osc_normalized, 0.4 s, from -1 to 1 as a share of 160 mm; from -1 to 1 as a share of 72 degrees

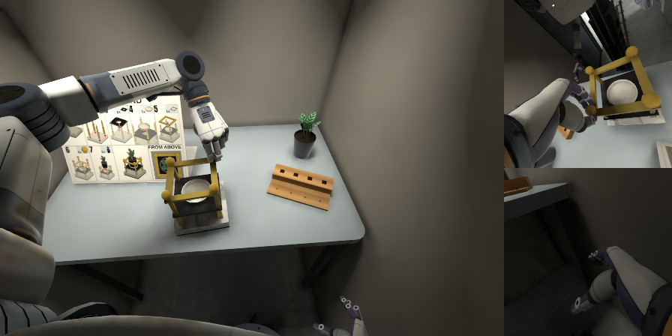R 259 -201 672, 50 50 -70, 70 -71 0, 96, tips 15 -12 123, 21 106 124, 4 106 125, -13 107 122, -28 104 102. L 520 212 1009, 0 -1 -100, 74 67 0, 18, tips 15 -30 124, 23 -63 126, 6 -63 125, -10 -42 58, -22 -41 53. Base. Camera 127 15 1427, 65 13 -75, 19 -98 0

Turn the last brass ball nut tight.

[0.000, 0.000, 0.000, 0.000, 0.000, 0.000, -1.00, 0.000, 0.000, 0.000, 0.000, 0.000, 0.000, 0.000, 0.000, 0.000, 0.000, 0.000, 0.000, 0.000, 0.000, 0.000, 0.000, -0.005, 0.005, -0.002, 0.005, -0.519, 0.94, -0.004, 0.010, 0.003, 0.000, 0.000, 0.000, 0.000, 0.000, 0.000, 0.000, 0.007, 0.007, 0.005, 0.000, 0.007, 0.000, 0.000, 0.000]
